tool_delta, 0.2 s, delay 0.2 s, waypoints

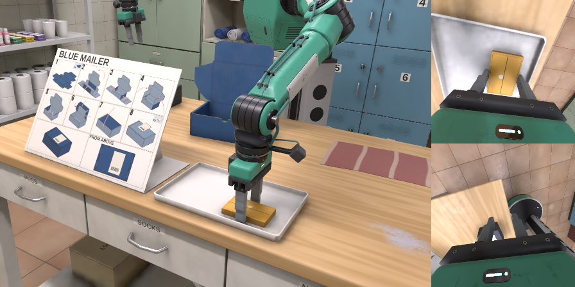R -319 257 1679, 13 99 6, 55 -12 83, 40. L 89 449 727, 2 100 0, -49 1 -87, 63. Base. Camera 468, 2 39 92, 100 -4 0

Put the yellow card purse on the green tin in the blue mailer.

R501500501500500500500 L500500499500500500495 B500500500
